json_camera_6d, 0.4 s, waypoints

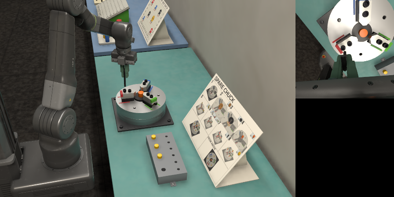R -108 -114 1553, 0 81 59, 96 17 -23, 8. Base. Camera 1051, 0 -81 -59
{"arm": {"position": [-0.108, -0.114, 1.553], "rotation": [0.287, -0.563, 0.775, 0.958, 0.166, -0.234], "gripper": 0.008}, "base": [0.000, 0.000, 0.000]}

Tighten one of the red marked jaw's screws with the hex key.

{"arm": {"position": [-0.117, -0.117, 1.552], "rotation": [-0.531, -0.494, 0.688, 0.847, -0.311, 0.430], "gripper": 0.000}, "base": [0.000, 0.000, 0.000]}
